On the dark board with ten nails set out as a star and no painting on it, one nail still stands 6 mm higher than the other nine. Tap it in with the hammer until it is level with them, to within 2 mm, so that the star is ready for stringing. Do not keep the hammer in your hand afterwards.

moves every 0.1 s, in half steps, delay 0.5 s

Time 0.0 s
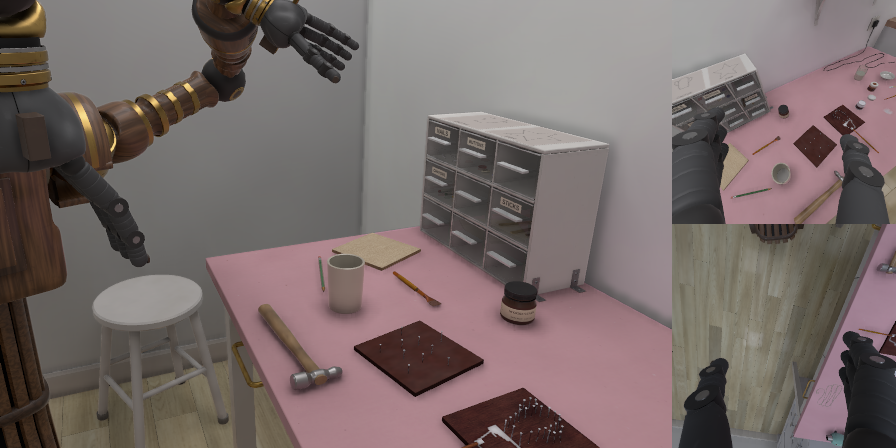C520 R437548357500600500575500566126t500425645i523574647m500574647r477574647e365519393 L500518502583556497485516402126t500576645i523426647m500426647r477426647e436533573

hold
R500502500e500502500 L500502500e500502500
R500508500e500510500 L500508500e500510500
R500518500e500520500 L500518500e500520500
R500528500e500528500 L500528500e498528501
R498536499e498532501 L499536502e500538500
R498542501e496528505 L499542502e509552496
R499548502e496530505 L498550501e529576488
R499546502e499538502 L500548500e522568490
R500546500e500542500 L502544501e510552495
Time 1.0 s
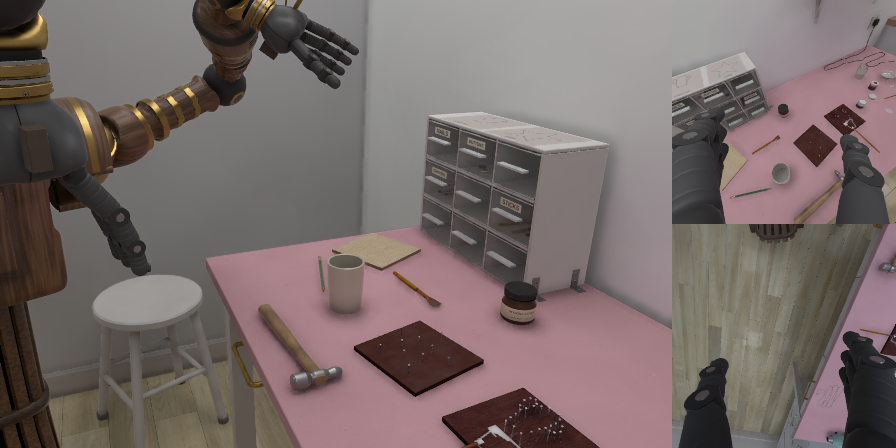C520 R437551357500600500575500566126t500425645i523574647m500574647r477574647e365521393 L500522502583556497485516402126t500576645i523426647m500426647r477426647e436536573

R498542499e500542500 L498540501e500542500
R498540501e500542500 L496540499e498538501
R498538501e500542500 L498540501e498538501
R498540501e500542500 L500542500e500540500
R500542500e500542500 L502542501e502544499
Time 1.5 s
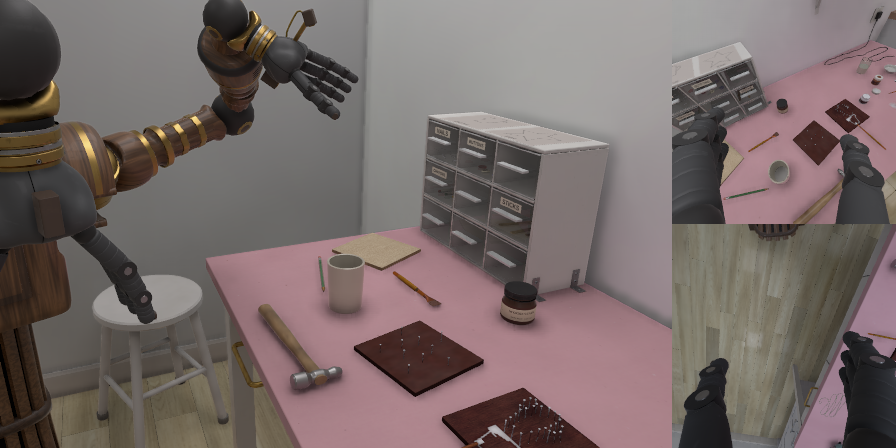C520 R438564358500600500575500566126t500425645i523574647m500574647r477574647e364531394 L500534502583556497485516402126t500576645i523426647m500426647r477426647e440552571

R500540500e500542500 L500538500e498536501
R498540499e500540500 L498538499e502542499
R498538501e500540500 L498538501e500540500
R498540501e500540500 L500540500e498538501
R499542502e500542500 L500542500e500540500
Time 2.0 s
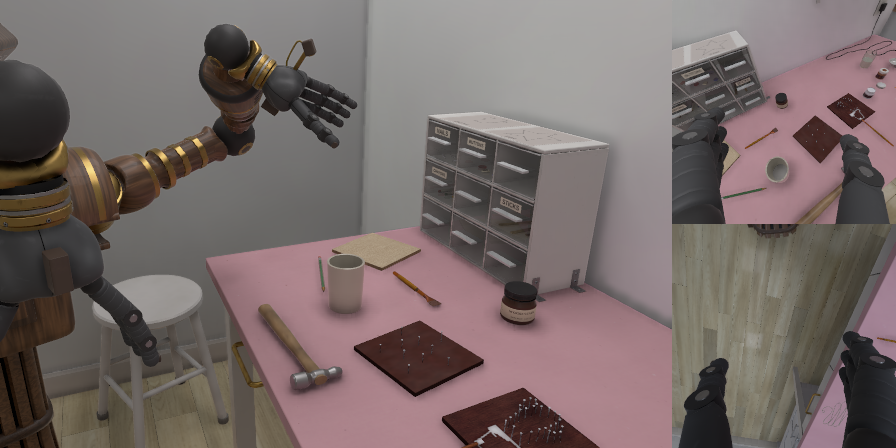C520 R437576358500600500575500566126t500425645i523574647m500574647r477574647e364543394 L500546502583556497485516402126t500576645i523426647m500426647r477426647e440564571

R498542499e500542500 L500540500e500540500
R498540499e500540500 L500538500e498536501
R498540499e500540500 L498540501e505546497
R499542502e500542500 L498542501e505548497
R499540502e500542500 L500540500e495534503
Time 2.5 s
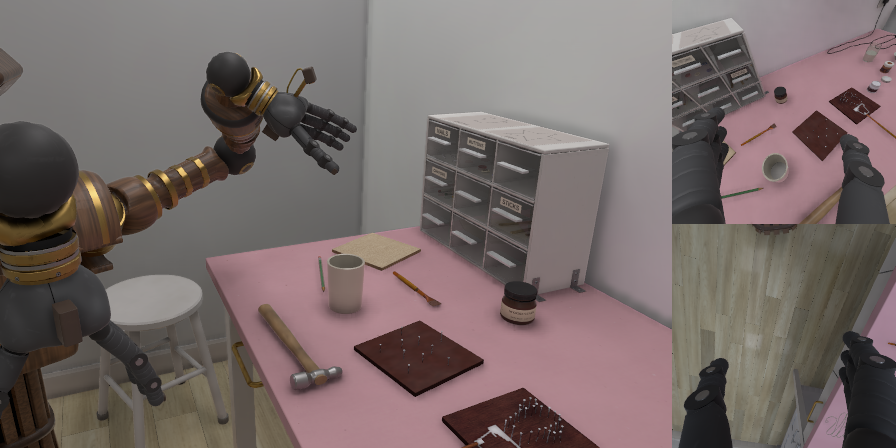C520 R437588358500600500575500566126t500425645i523574647m500574647r477574647e365554394 L500558502583556497485516402126t500576645i523426647m500426647r477426647e440575571

R498538501e500540500 L500538500e493532504
R498540499e500540500 L498540499e502542499
R498540499e500540500 L500540500e498538499
R500534500e501542498 L502532501e476512512
R499522502e504548495 L499522502e467494513
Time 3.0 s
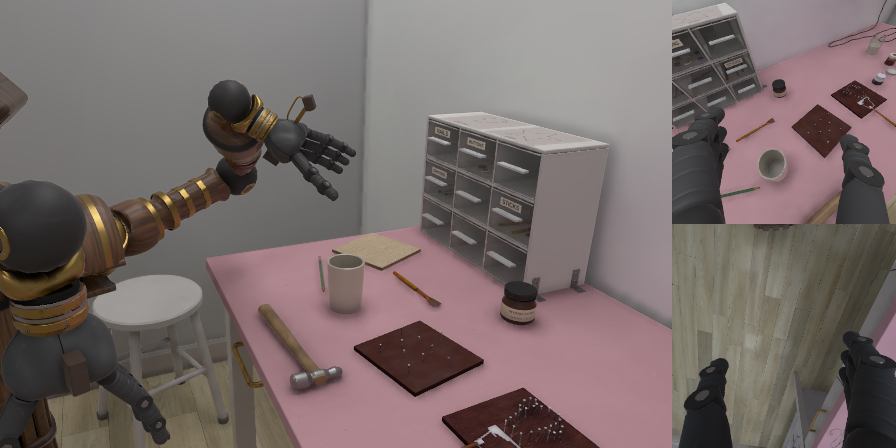C520 R437600358500600500575500566126t500425645i523574647m500574647r477574647e365566394 L500570502583556497485516402126t500576645i523426647m500426647r477426647e441588571

R498512501e504532495 L496512501e483500508
hold
hold
hold
hold
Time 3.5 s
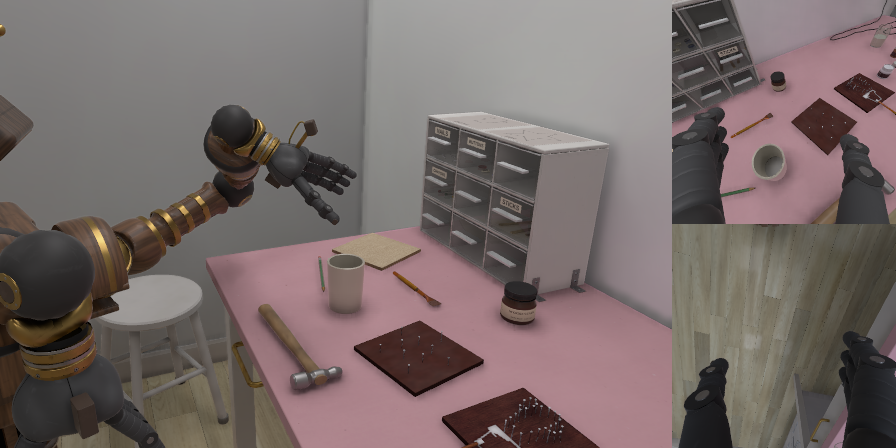C520 R437610358500600500575500566126t500425645i523574647m500574647r477574647e365578394 L500580502583556497485516402126t500576645i523426647m500426647r477426647e438596572

L493506494503506503500t500495500i500505500m500505500r500505500
L488514484510512509500t500488500i500512500m500512500r500512500
R500500500 L477526470516520517500t500488500i500512500m500512500r500512500
L464536458522530523500t500490500i500511500m500511500r500511500
L458542450526536526500t500493500i500511500m500511500r500511500
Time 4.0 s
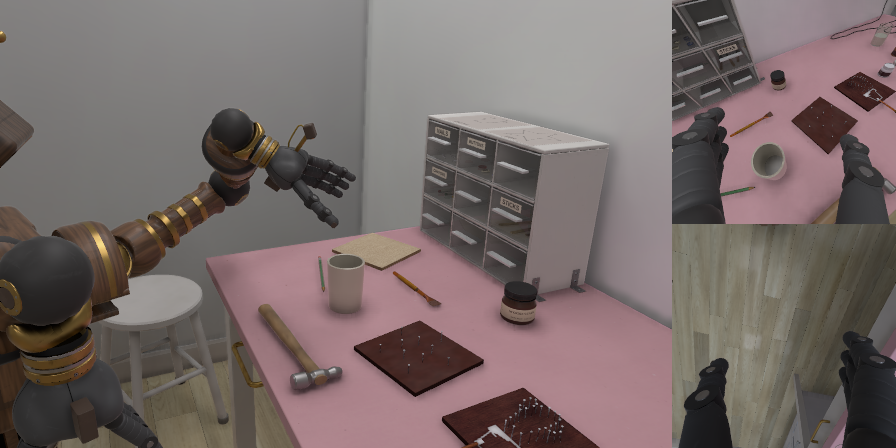C520 R437611358500600500575500566126t500425645i523574647m500574647r477574647e365582393 L500581502583556497485516402126t500576645i523426647m500426647r477426647e436596573

L459546448525536528500t500494500i500510500m500510500r500510500
L456548445523538530500t500494500i500504500m500504500r500504500
L454546445521540529500t500493499i500503500m500503500r500503500
L454546443521540529500t500501500
L454546443519538528500t500490501i500509500m500509500r500509500
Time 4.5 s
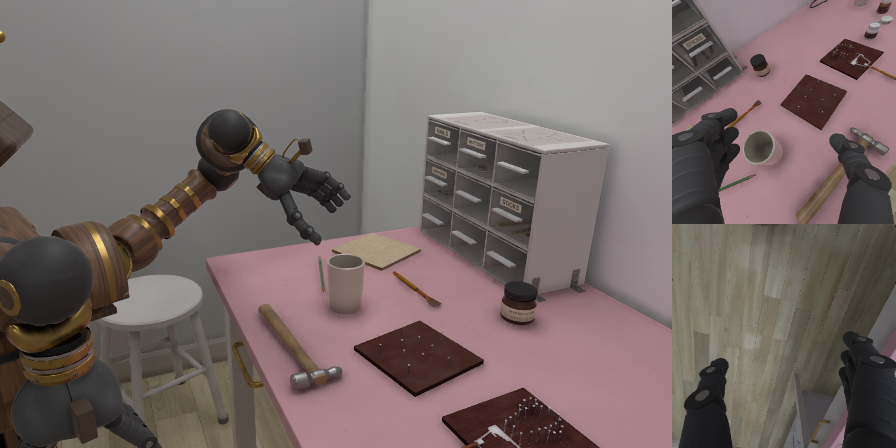C520 R437611358500600500575500566126t500425645i523574647m500574647r477574647e365582393 L494588494572568491464527410103t500562646i523441647m500441647r477441647e430586574

L460542451514532525500t500497500i500501500m500501500r500501500
L468536459511526520500t500489500i500504500m500504500r500504500
L479526473507518512500t500500499i500497500m500497500r500497500
L487516486504512507500
L493508494
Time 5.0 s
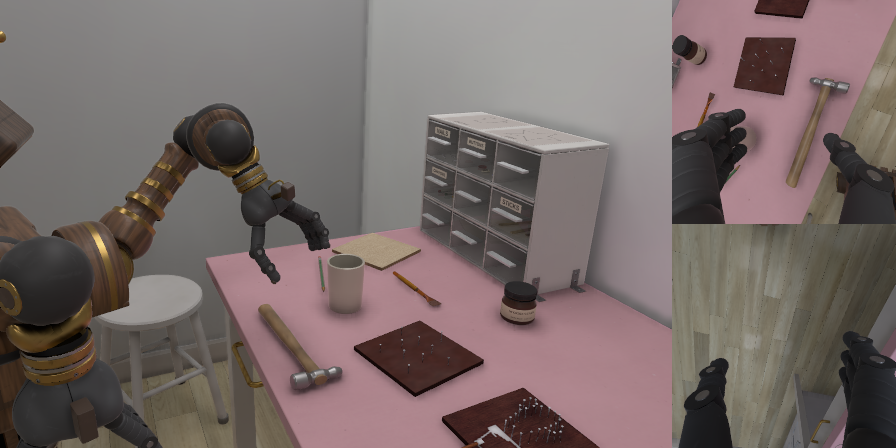C520 R437611358500600500575500566126t500425645i523574647m500574647r477574647e365582393 L482601480550586487431530434089t500556645i523449647m500449647r477449647e420565565

hold
hold
hold
L507508498501500504500t500490500i500508500m500508500r500508500
L514518496504500509500t500487500i500511500m500511500r500511500
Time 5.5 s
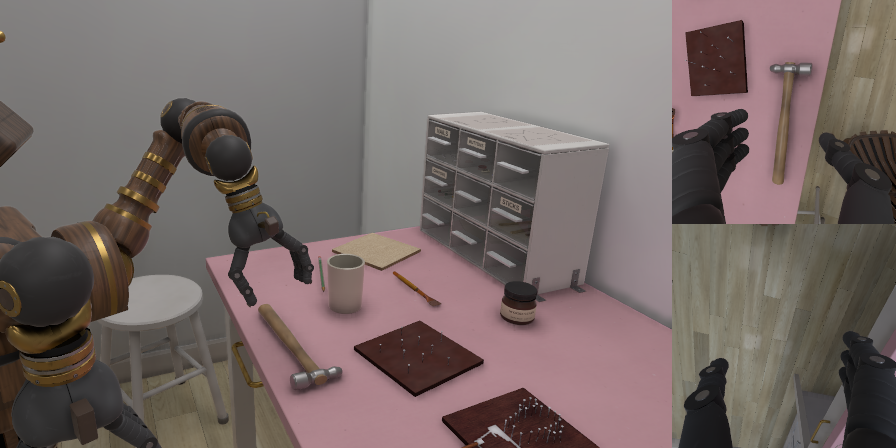C520 R437611357500600500575500566126t500425645i523574647m500574647r477574647e365582393 L474610470532594488414523454082t500551645i523451647m500451647r477451647e417554554

L522536490508500517500i500511500m500511500r500511500
L530550484510500522500i500512500m500512500r500512500
L534558485510500524500t500496500i500512500m500512500r500512500
L531558486507500525500t500491500i500505500m500505500r500505500
L524552490508500523500t500490500i500506500m500506500r500506500
L514542494508500517500t500492499i500505499m500505499r500505499
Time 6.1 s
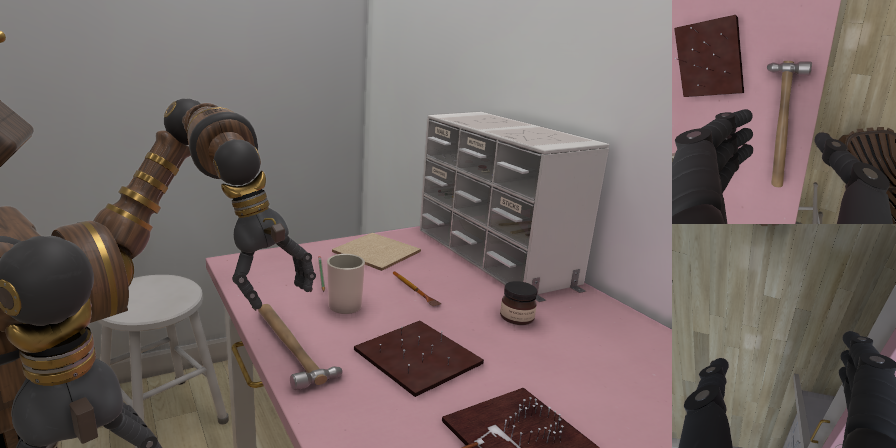C520 R437611358500600500575500566126t500425645i523574647m500574647r477574647e365582393 L476613469527596489413519454068t500543645i523458647m500458647r477458647e419554552

L507528498505500510500t500497500i500503500m500503500r500503500
L502516501502500507500t500492498i500505499m500505499r500505499
L500508500t500498500i500501500m500501500r500501500
Li500499500m500499500r500499500
hold
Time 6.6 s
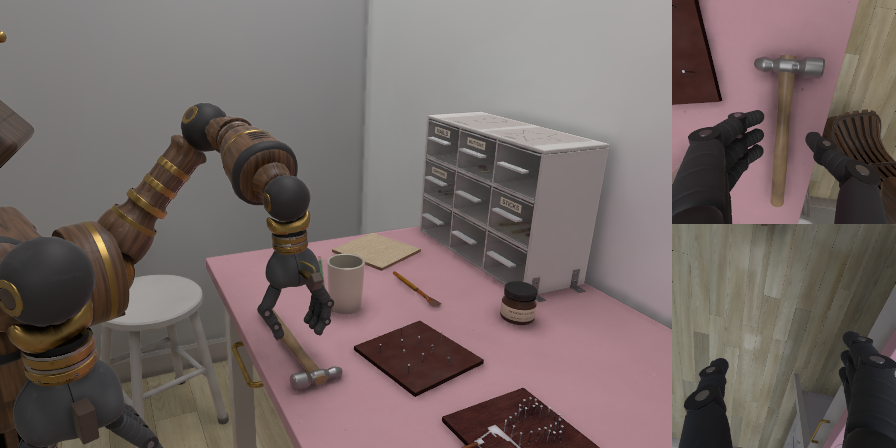C520 R437611358500600500575500566126t500425645i523574647m500574647r477574647e365582393 L483628466504600498411503455045t500533645i523470647m500470647r477470647e432554538

hold
Lt500501500
hold
L500502500t500499500
L500510500t500496499i500502500m500502500r500502500
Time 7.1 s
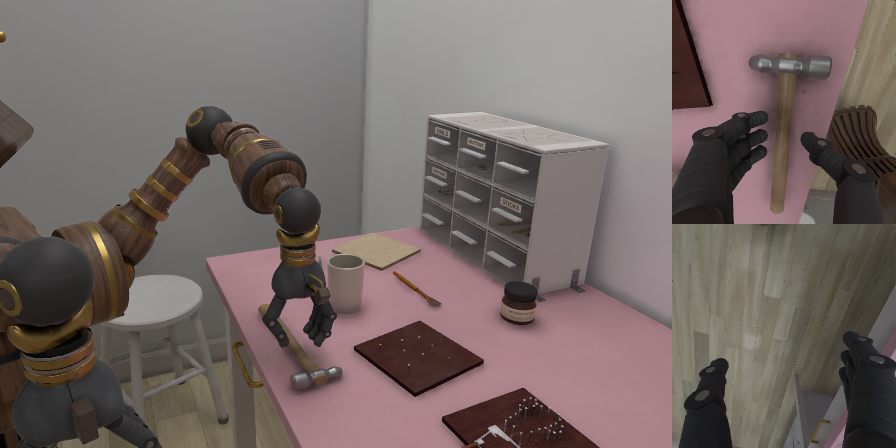C520 R437611358500600500575500566126t500425645i523574647m500574647r477574647e365582393 L484632465500600500411500455038t500529645i523473646m500473646r477473646e435555534

L502520501t500499500i500501500m500501500r500501500
L502526501t500496500i500502500m500502500r500502500
L500526500t500501500i500501500m500501500r500501500
L498522501
L499518502
L500512500
L500508500
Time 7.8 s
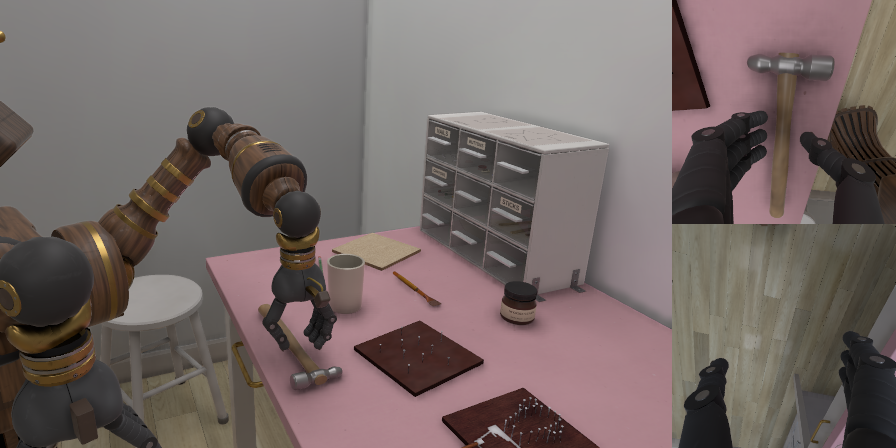C520 R437611358500600500575500566126t500425645i523574647m500574647r477574647e365582393 L484634465500600499411500455037t500528645i523473647m500473647r477473647e436556534

L498506499
Li500499500m500499500r500499500
hold
Lt500500501
Lt500497501i500504501m500503501r500503501
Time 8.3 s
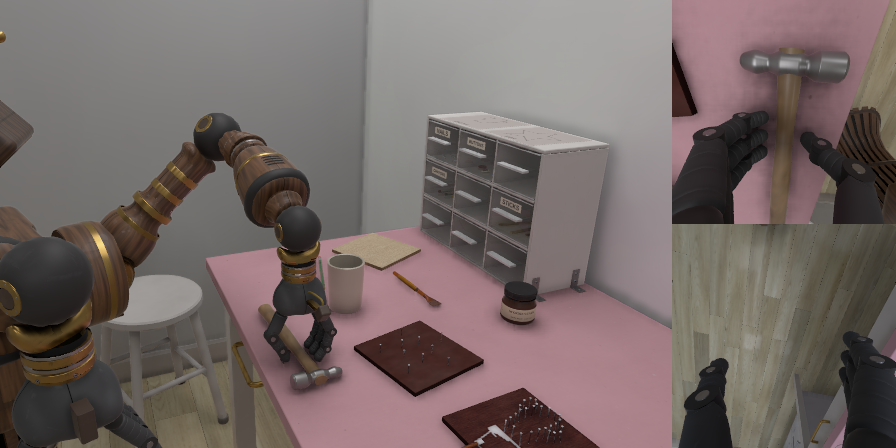C520 R437611358500600500575500566126t500425645i523574647m500574647r477574647e365582393 L484640466500600500411500455036t500528645i523474646m500474646r477474646e439558535

L500504500t500496500i500504500m500504500r500504500
L500504500t500495500i500505500m500505500
Lt500495500i500506500m500505500r500505500
Lt500495500m500505500r500504500
Lt500495500i500505500m500505500r500504500
Lt500495500i500505500m500505500r500505500
Lt500495500i500505500m500505500
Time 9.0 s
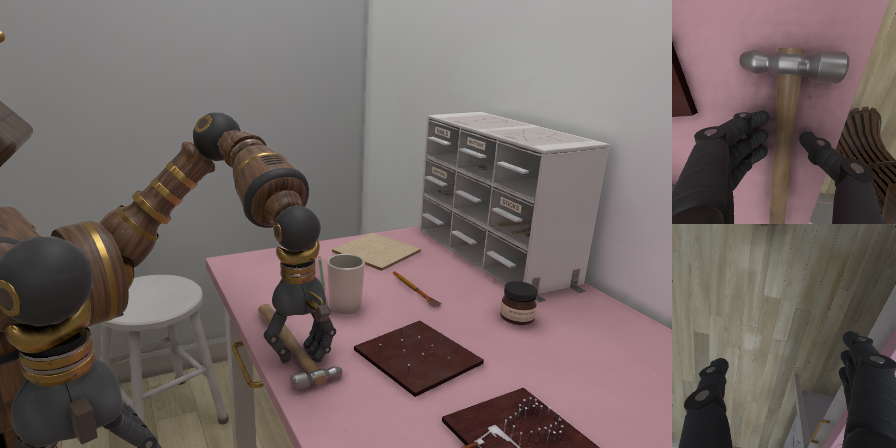C520 R437611358500600500575500566126t500425645i523574647m500574647r477574647e365582393 L484640466500600500411500455034t500527645i523475647m500475647r477475647e439558535

Lt500494500i500501500m500505500r500504500
Lt500494500m500505500r500505500
Lt500494500m500502500r500505500
Lt500498499i500501500r500501500
L502504501t500486494i500507497m500507497r500505497
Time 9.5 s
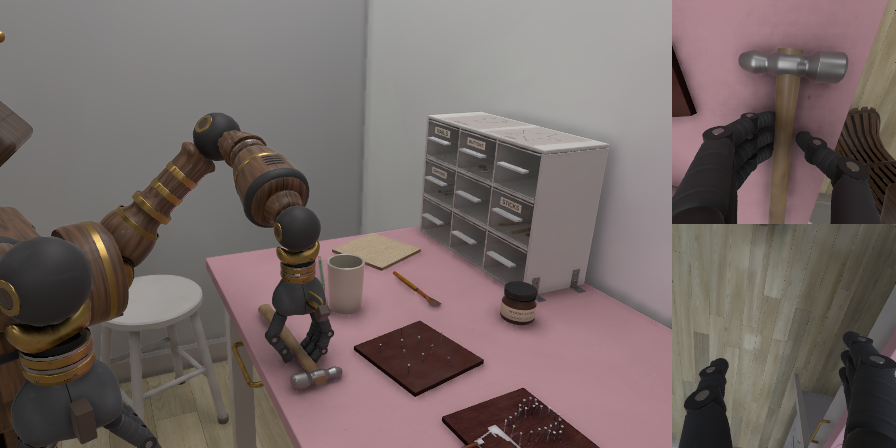C520 R437611358500600500575500566126t500425645i523574647m500574647r477574647e365582393 L484640465500600499411500455023t500523645i523482647m500482647r477481646e439558535

L502502501t500475488i500514495m500513494r500511495
L502496501t500468482i500517493m500518492r500516493
L499484502t500469483
L498474501
L498466499
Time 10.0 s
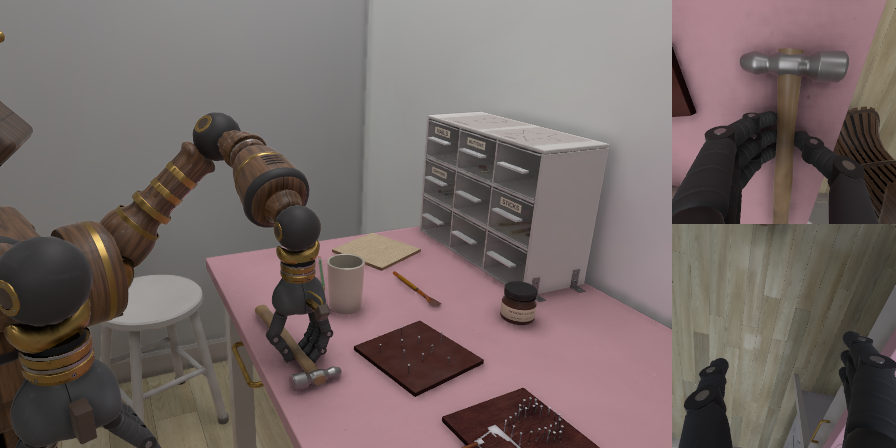C520 R437611358500600500575500566126t500425645i523574647m500574647r477574647e365582393 L484640465500600499411499455017t500520646i523483647m500485647r477485647e439558535

L500462500
L500474500
hold
hold
hold
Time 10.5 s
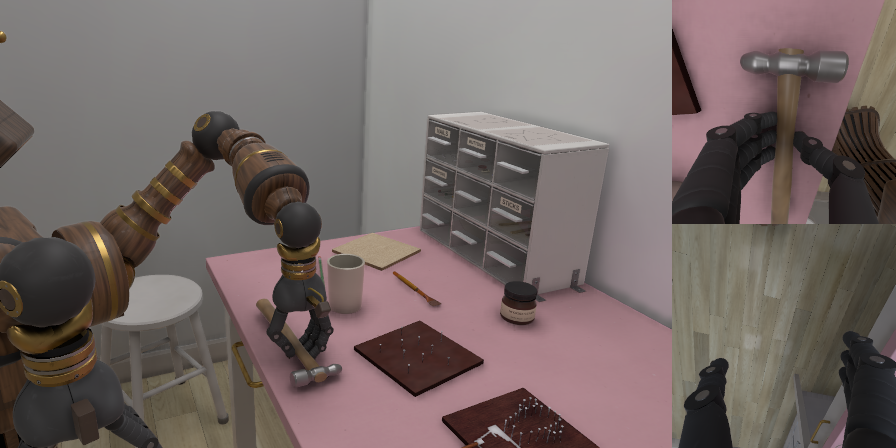C520 R437611358500600500575500566126t500425645i523574647m500574647r477574647e365582393 L484637466500600500411500455014t500518644i523485646m500486646r477486646e438557535

L498476499499502498500
L499452502498504493500
L501424504494514484500
L504408507495524476500
L509406513496528472500
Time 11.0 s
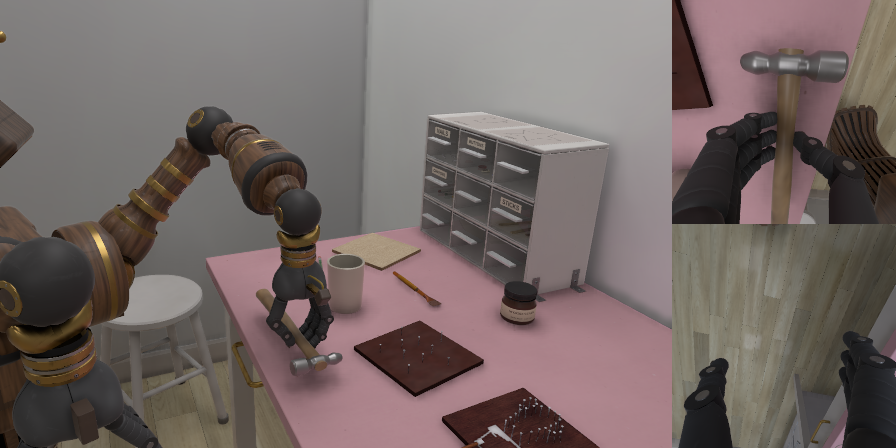C520 R437611358500600500575500566126t500425645i523574647m500574647r477574647e365582393 L484632465500600500411500455014t500518644i523485646m500486646r477486646e436555534

L515416519501528469500
L522428523505524468500
L531436524508520465500
L539446524511512462500
L545456524513504462500
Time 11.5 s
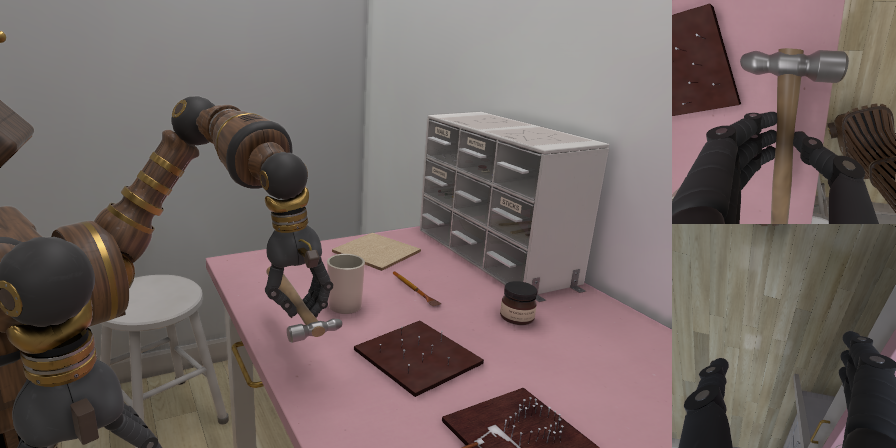C520 R437611358500600500575500566126t500425645i523574647m500574647r477574647e365582393 L485615467514599496406512467014t500518644i523485646m500486646r477486646e428550537

L553470520511496462500
L557482512507492460500
L559492505504488459500
L558496500501486461500
L556500495501490461500
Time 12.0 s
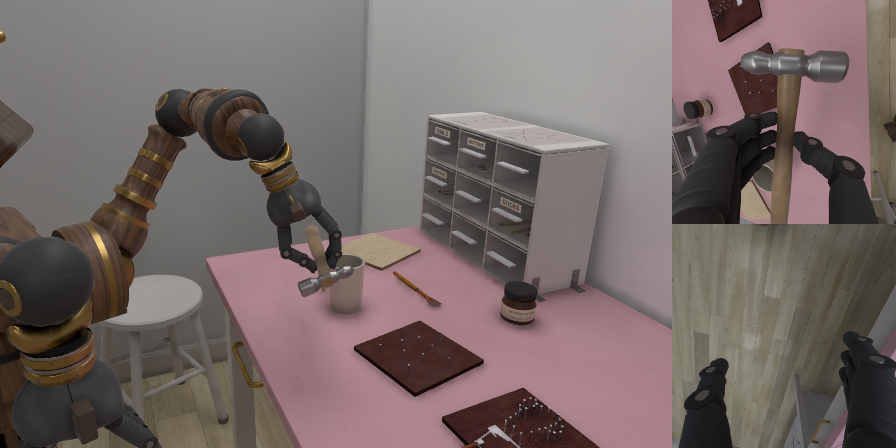C520 R437611358500600500575500566126t500425645i523574647m500574647r477574647e365582393 L493598472542591497410541486014t500518644i523485646m500486646r477486646e418548543

L554502495502492463500
L552504499506494464500
L554506501510496465500
L553510503513498468500
L551514504515498471500
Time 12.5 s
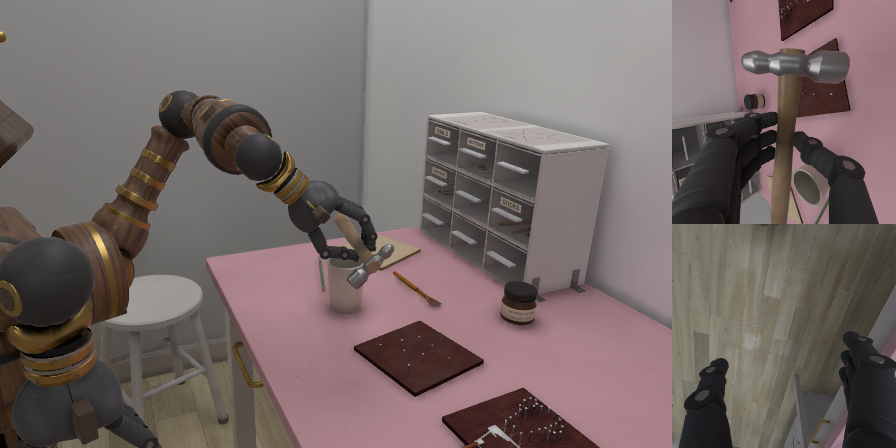C520 R437611358500600500575500566126t500425645i523574647m500574647r477574647e365581394 L512593475574566509435574484014t500518644i523486646m500486646r477485646e420548542

L541514504512498474500
L530512503510500480500
L520508502506500487500
L512504501502500492500
L504502501501500496500
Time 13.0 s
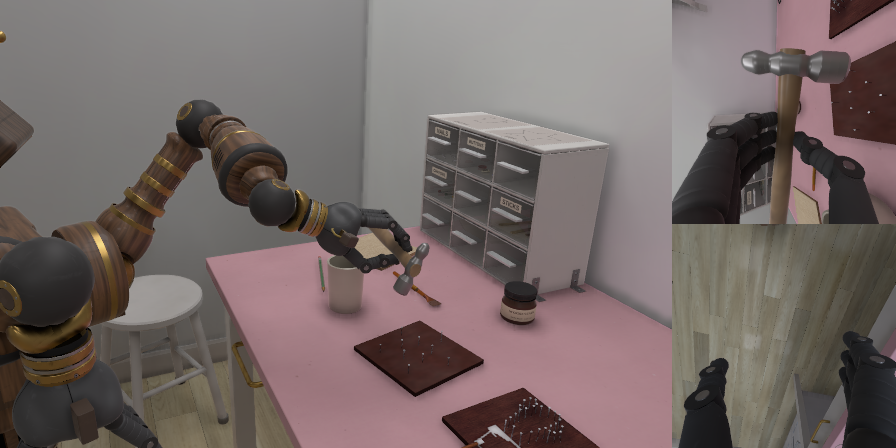C520 R437611358500600500575500566126t500425645i523574647m500574647r477574647e365582393 L527595476591538517463592490014t500518644i523486646m500486646r477485646e430552538

hold
hold
L498496501
hold
hold
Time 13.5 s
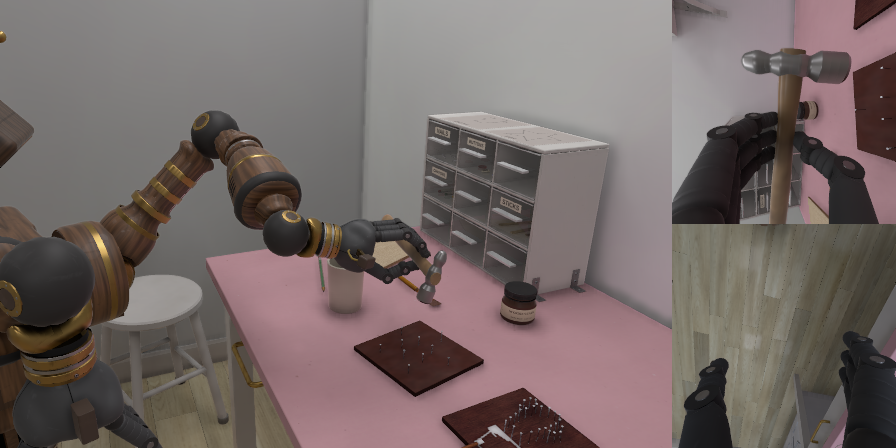C520 R437611358500600500575500566126t500425645i523574647m500574647r477574647e365582393 L535598476595524520476597496014t500518644i523486646m500486646r477485646e437557535

Lt500471484r500516493
hold
hold
L498496501
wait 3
L510496524501490490500
L521494548504480480500
L530496561503476476500
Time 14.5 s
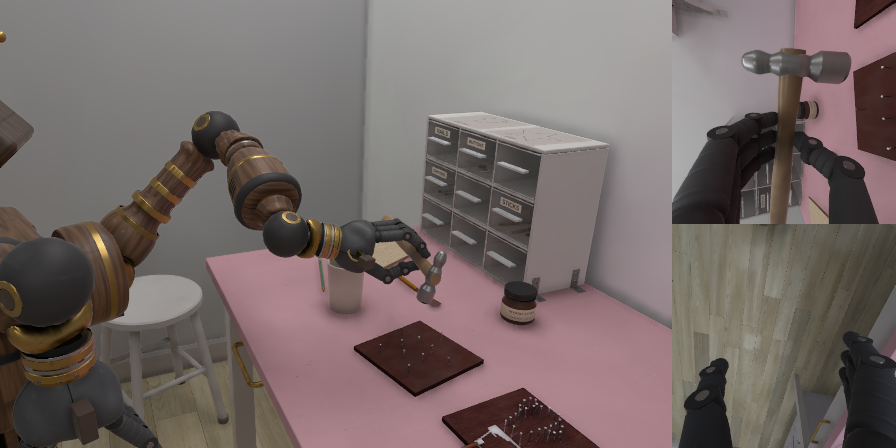C520 R437611358500600500575500566126t500425645i523574647m500574647r477574647e365582393 L534598476595524520476597496014t500518644i523486646m500486646r477485646e438557535

L530494563503476474500
L524494555504478478500
L515512540504484487500
L501612519512496510500
L485718500521508535500
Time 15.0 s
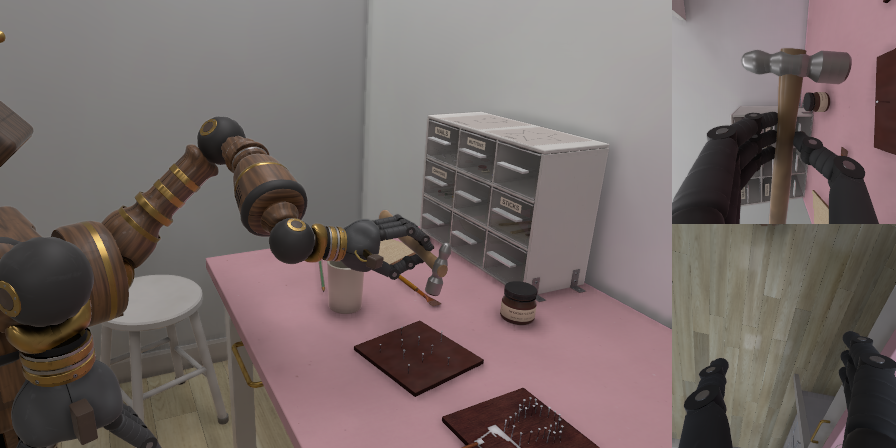C520 R437611357500600500575500566126t500425645i523574647m500574647r477574647e365582393 L538597483594515529486599496014t500518644i523486646m500486646r477485646e440560536

L492622500510506522500
L507398504491494483500
L508326502486492471500t500472485i500521491m500519492r500513495
L490496497501500502500t500471485i500517493m500518492r500515494
L487680496515508534500
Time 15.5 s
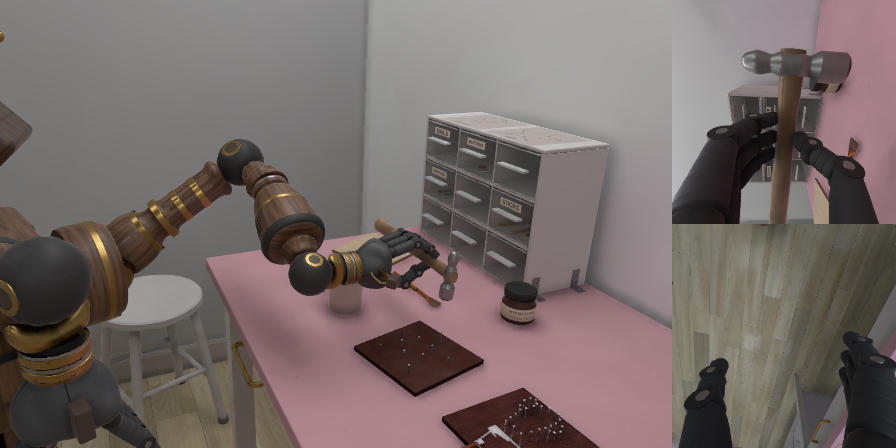C520 R437611357500600500575500566126t500425645i523574647m500574647r477574647e365582393 L541614494591507541491600504014t500518644i523486646m500486646r477485646e449573539

L504590501506504514500
L513366504487494473500
L502344501489494474500i500520492r500513495
L484540497505502510500
L488684499515508534500
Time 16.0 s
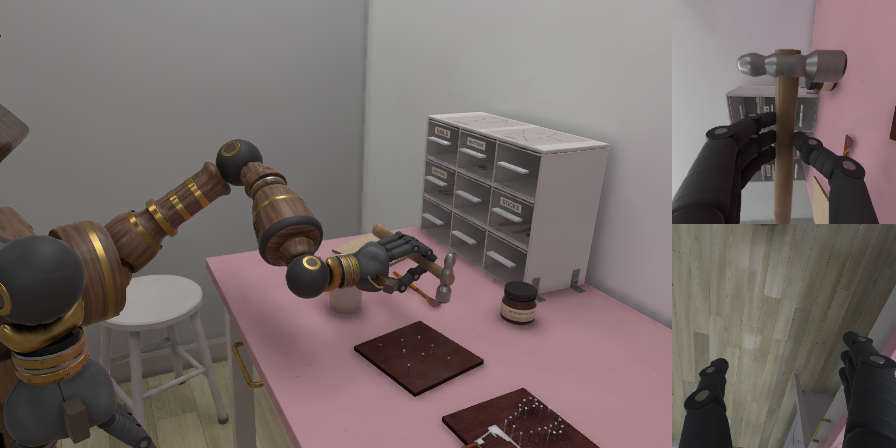C520 R436610357501600500575500566126t500425645i523574647m500574647r477574647e365582393 L540615494591508541489599505013t500518644i523485646m500486646r477486646e450573539

L508548502502502507500
L512340501485494473500
L487320480483500478500i500515493r500516493
L471422456488514505500
L479490444492522521500
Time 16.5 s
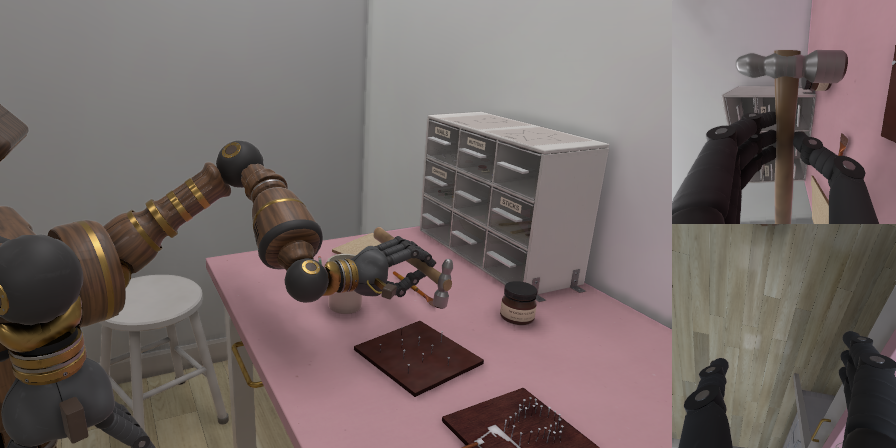C520 R436610357501600500575500566126t500425645i523574647m500574647r477574647e365582393 L540618494591509541488599505013t500518644i523485646m500486646r477486646e451574539

L480498440493524523500
L473488444494522519500
L473484457496518513500
L486494477498512508500
L500500494499504504500
